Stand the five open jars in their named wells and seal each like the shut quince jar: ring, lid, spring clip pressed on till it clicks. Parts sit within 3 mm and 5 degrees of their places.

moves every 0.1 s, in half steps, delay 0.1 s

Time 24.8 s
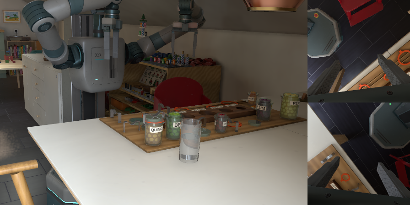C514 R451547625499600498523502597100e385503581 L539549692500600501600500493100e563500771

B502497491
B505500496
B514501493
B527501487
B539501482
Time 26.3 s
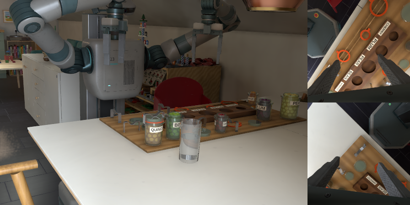C514 R461547582499600498541502591100e388503550 L561549631500600501597501475100e598500705

hold
hold
hold
hold
hold
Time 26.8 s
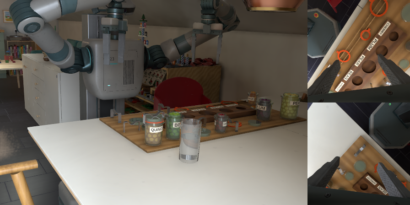C514 R461547583499600498541502591100e388503550 L561549632500600501597501475100e598500705

hold
R505506487502510499500 L515506511
R514514468503522498487 L538518520499498498471
R526524443503536498500 L565532535
R534528426501546497500e502522489 L586542547
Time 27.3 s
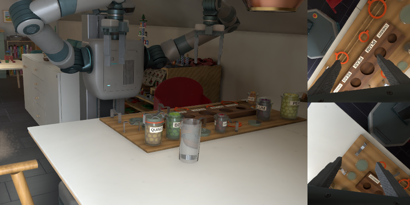C514 R464549578499600500550500586087e388506549 L566552635500600500597500476070e600504709

R541536408499556498500e509522489 L603550558498496501500
R545540396499564498500e516522489 L614556562
R549544388499570498500e525522487 L620558565500494500500
R551544384499572498500 L622560567
R550546383497572499500 L620560565501496497500
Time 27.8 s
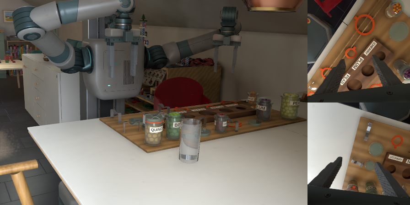C514 R474558555500600501585500553087e392510547 L591564648499600500598501479071e605523728

R550544383497572499500 L622560567501496497500e501570568
R549546384497570499500 L622558567501496497500e496560561
R548544387497570499500 L620556565501496497500
R545542393497566499500 L614554562501496497500
R542536406496558498500 L605550557501496497500
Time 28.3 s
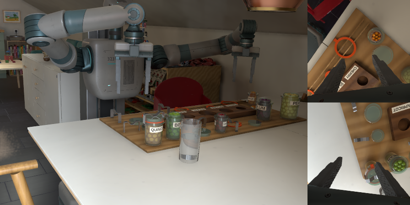C514 R486569528499600501600501497087e403515544 L621579664499600500598501482071e605537742

R533528424498548497500 L586540547
R523520442496536498500e539508500 L564528536501498497500
R513512466499522498500e527502501 L536514521
hold
hold
